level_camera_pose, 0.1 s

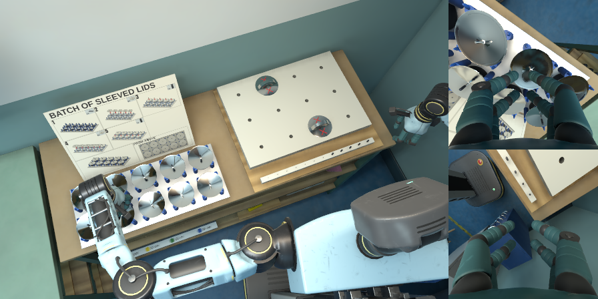R 576 1051 458, 0 100 0, 26 0 97, 25, tips 18 -21 131, 19 21 131, -19 21 132, -19 -21 131. L -343 1144 239, 0 100 0, -64 0 -77, 14, tips 19 15 130, 19 -15 131, -19 -13 131, -19 13 131. Base. Camera 2057, 0 93 36, 100 0 0
R644763365500600500526500597025t500500500i500500500m500500500r500500500 L414786310500600500436500423014t500500500i500500500m500500500r500500500 B500500500

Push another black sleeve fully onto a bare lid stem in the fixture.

R644763365500600500526500597026 L432784317500600500436500423013t500500501i500500501m500498501r500501500
